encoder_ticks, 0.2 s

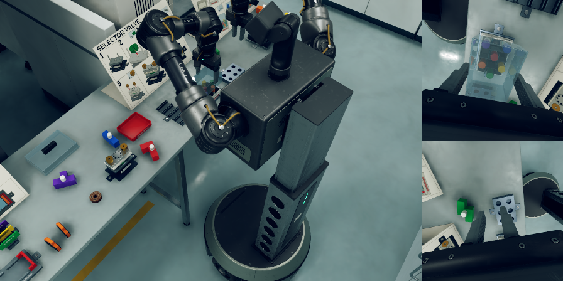R joints 129 39 -125 118 -68 22 -113, 469 -294 167, 0 0 -100, -99 -13 0, 27. L joints 115 -7 -105 102 -67 20 118, 417 -48 129, 0 0 -100, 99 13 0, 81. Torso joints 710. Base. Camera -418 762 1251, 42 -42 -80, -71 -71 0
3512,2487,624,3389,1270,2294,757,27,3355,1963,855,3211,1284,2280,3389,81,710,0,0,2048

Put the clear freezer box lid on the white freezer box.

3512,2487,625,3389,1270,2295,757,27,3353,1964,854,3213,1285,2277,3389,68,710,0,0,2048
